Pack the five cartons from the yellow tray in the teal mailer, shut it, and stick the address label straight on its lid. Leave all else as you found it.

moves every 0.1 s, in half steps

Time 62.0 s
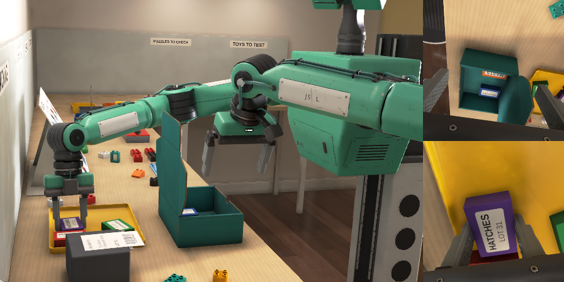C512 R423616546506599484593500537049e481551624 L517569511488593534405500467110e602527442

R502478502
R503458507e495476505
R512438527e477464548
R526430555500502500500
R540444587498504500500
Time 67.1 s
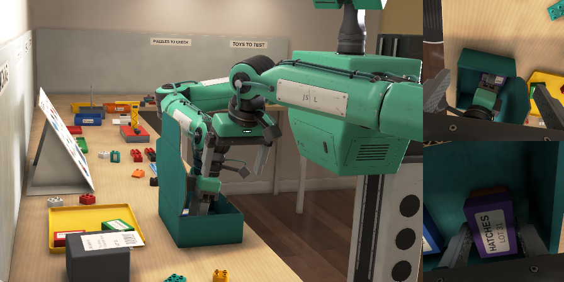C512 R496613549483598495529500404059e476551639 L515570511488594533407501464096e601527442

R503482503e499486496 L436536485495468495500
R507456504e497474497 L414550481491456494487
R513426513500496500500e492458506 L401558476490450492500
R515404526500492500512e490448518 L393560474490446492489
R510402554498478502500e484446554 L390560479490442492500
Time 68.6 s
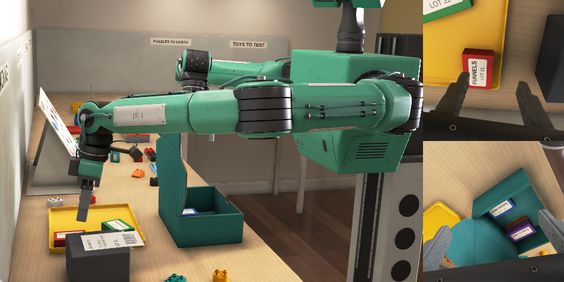C512 R489571606498595468599499489110e486534713 L435600525484599496521500402060e528530482

R467472573491430502500 L452504530500474502500
R475478556493444503500 L477500513
R485484538498462502500 L493498503502496502500
R494492517500482502500 L502496498
hold
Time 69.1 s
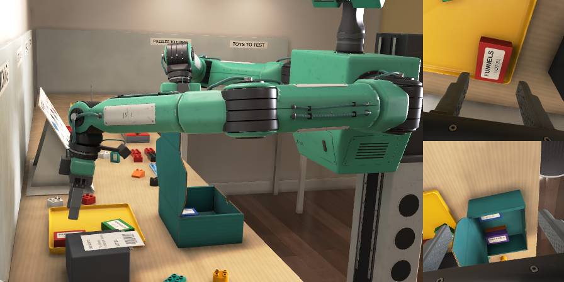C512 R484567618509593465597500525110e496535726 L430601528483598495529500404060e523532490

L502498500500500500500
R502498498500500500500
hold
hold
hold
R503498497 L503496497
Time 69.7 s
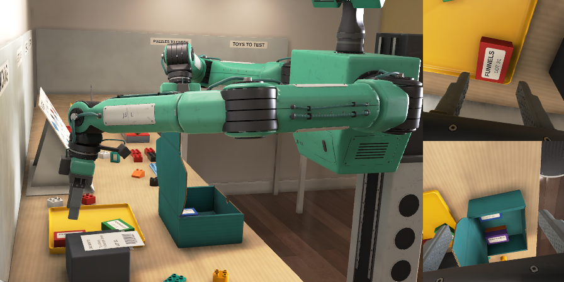C512 R484567618509593465597500525110e496535726 L430601528483598495529500404060e523532490

R503498495
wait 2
L502498498
hold
L504504499
L505520503
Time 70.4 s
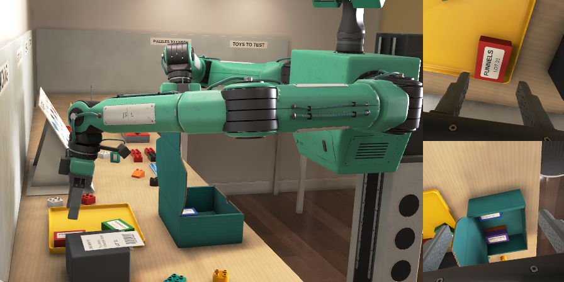C512 R484567617509593465597500525110e495535726 L430601528483598495529500404060e523532490

L505538505500502500500
L503556503
L500560500
L498548500
L498530498500500500496
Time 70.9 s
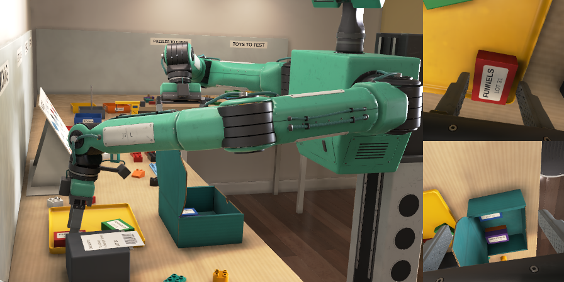C512 R483567617509593465597500525110e495535726 L430614529484599495528500404060e522539491

L500514498
L502504500500500500496
hold
L502498498500500502496
hold
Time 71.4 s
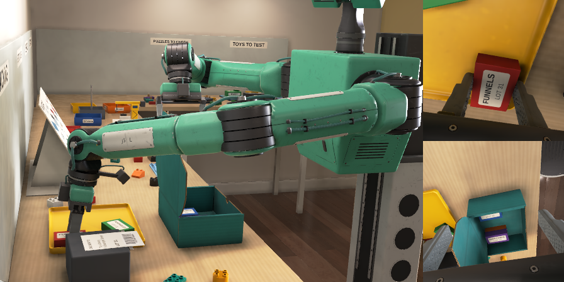C512 R484567617509593465597500525110e495535726 L430616529484599495528500404050e522541492

L502498498500500500496
hold
L502498500500500500496
L502498500500500500505
hold
hold
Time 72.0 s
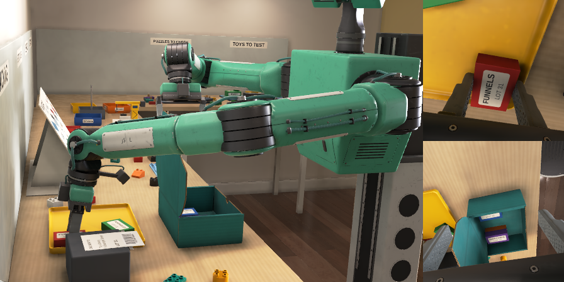C512 R484567617509593465597500525110e495535726 L429616529484599495528500404049e521541492

L504476499e498482502
L504448499
L505410497
L516390493
L547398472
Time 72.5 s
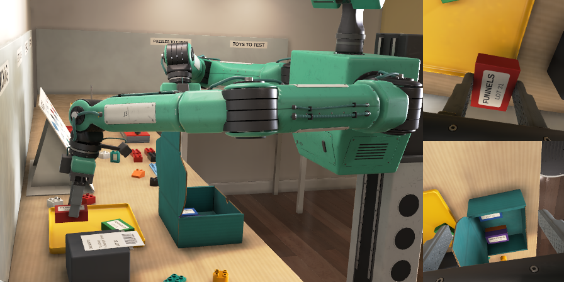C512 R484567617509593465597500525110e495536726 L431597528483598495528500404049e523532489

L583434449e563456420
L608470432
L619494428
L623506427
L623506425e607500416
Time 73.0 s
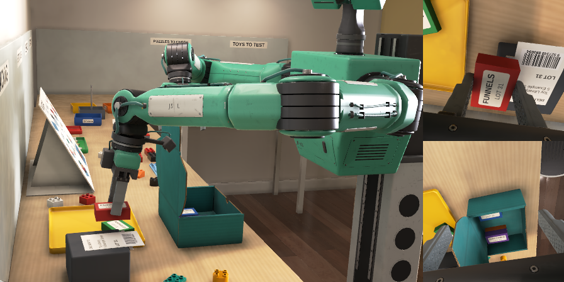C512 R484567617509593465597500525110e495536726 L456592512483598495528500404049e545526465

L623506427e613496425
Re498492500 L626506432
L632508452
L634502479
L632504522
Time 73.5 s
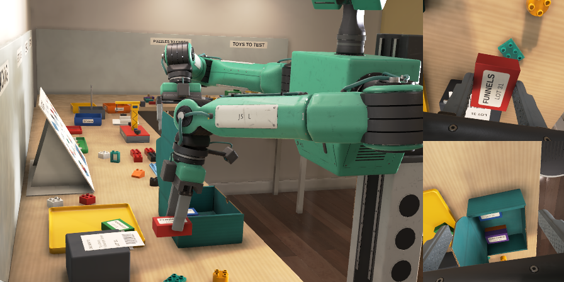C512 R484567617509593465597500525110e495535726 L488593497483598495528500404049e575526448

R502500500 L622502558
L596502593e509500496
L568502616e458490513
L528502631e405488532
L492502638e372486549
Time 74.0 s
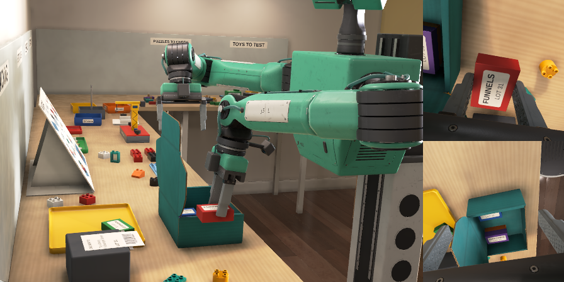C512 R484567617509593465597500525110e495535726 L509593524483598494529499404049e573525449

L469500639502500498500e355490572
L461498635e363494580
L457496634e368496593
L458500632e379502602
L458498632e389504608
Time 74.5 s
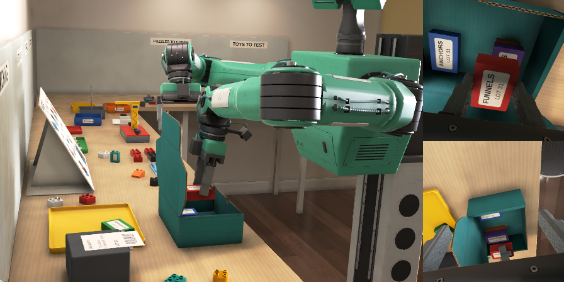C512 R484567617509593465597500525110e495534726 L499593559484599494529499404049e538523471

L460498622e409502603
L469498593e437502580
L480498561e461504555
L491498529
hold
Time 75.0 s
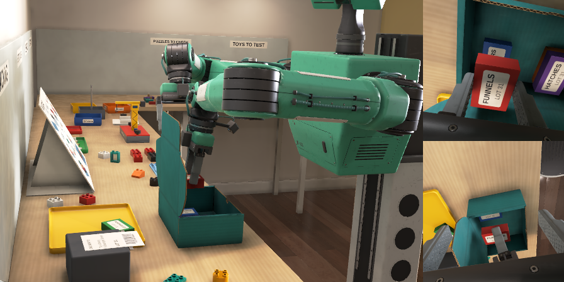C512 R484568617509593465597500525110e495534726 L493593577484599495529500404049e523523490

hold
hold
L497518493
L490540490500498500500
L484566488
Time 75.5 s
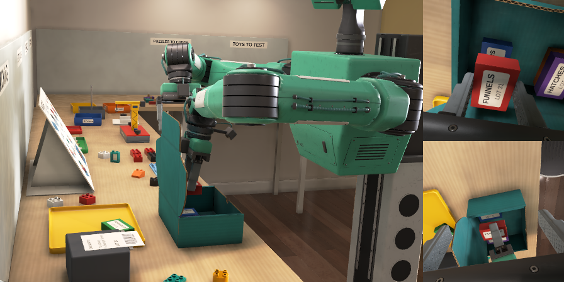C512 R484568617509593465597500525110e495534726 L492599576484599495529500404049e523526490

L486574491
L491564494e495536503
Re497504497 L495540497e495520503
L500518498
hold
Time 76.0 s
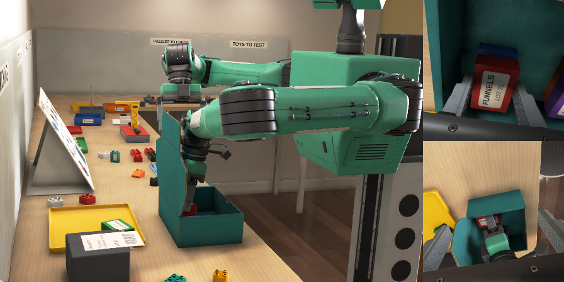C512 R484568617509593465597500525110e495535726 L489611575484599495529500404049e522534491

hold
hold
L502500498500500500510
L502500498500500500507
hold
